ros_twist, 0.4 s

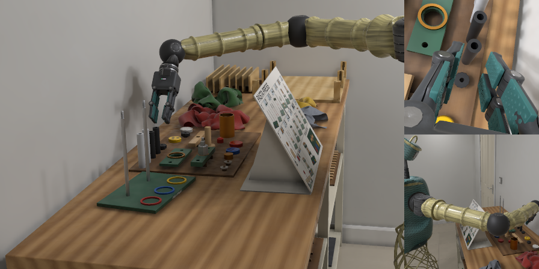R 789 -526 121, 31 53 -79, 87 -50 0, 31. Base. Camera 1098 1525 643, -20 -94 -27, -97 22 -4

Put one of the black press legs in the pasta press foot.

twist: {linear: {x: 0.037, y: 0.061, z: -0.091}, angular: {x: 0.00, y: 0.00, z: 0.00}}
gripper: {position: 0.031}
cmd_vel: {linear: {x: 0.000, y: 0.000}, angular: {z: 0.000}}
